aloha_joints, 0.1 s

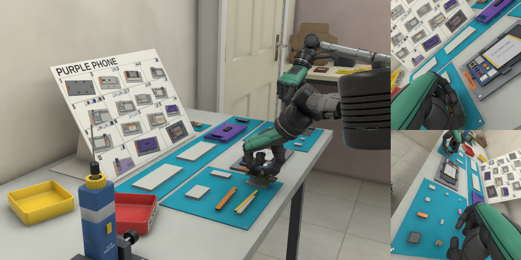R joints 64 55 -45 74 100 -83 -63, 552 -316 927, 0 -1 -100, 28 96 -1, 7, tips 17 31 106, 18 63 108, 6 43 74, -10 40 66, -22 39 60. L joints 94 53 -103 120 43 -66 78, 493 133 872, 0 0 -100, -100 4 0, 0, tips 18 -35 106, 19 -55 108, 7 -45 63, -10 -41 57, -22 -41 52. Torso joints 242. Base. Camera 216 945 1263, 46 -83 -31, -87 -49 1
[1.643, 0.928, -1.798, 2.097, 0.755, -1.144, 1.367, 0.00, 0.018, -0.035, 0.106, 0.019, -0.055, 0.108, 0.007, -0.045, 0.063, -0.010, -0.041, 0.057, -0.022, -0.041, 0.052, 1.122, 0.960, -0.794, 1.292, 1.752, -1.454, -1.100, 0.07, 0.017, 0.031, 0.106, 0.018, 0.063, 0.108, 0.006, 0.043, 0.074, -0.010, 0.040, 0.066, -0.022, 0.039, 0.060, 0.242, 0.000, 0.000, 0.000]

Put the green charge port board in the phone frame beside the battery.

[1.673, 0.768, -1.787, 2.022, 0.801, -1.214, 1.431, 0.00, 0.019, -0.044, 0.102, 0.021, -0.048, 0.104, 0.007, -0.044, 0.064, -0.010, -0.043, 0.056, -0.022, -0.042, 0.051, 1.123, 0.959, -0.794, 1.290, 1.752, -1.455, -1.101, 0.07, 0.017, 0.031, 0.106, 0.018, 0.062, 0.108, 0.006, 0.043, 0.075, -0.010, 0.040, 0.066, -0.022, 0.039, 0.060, 0.242, 0.000, 0.000, 0.000]
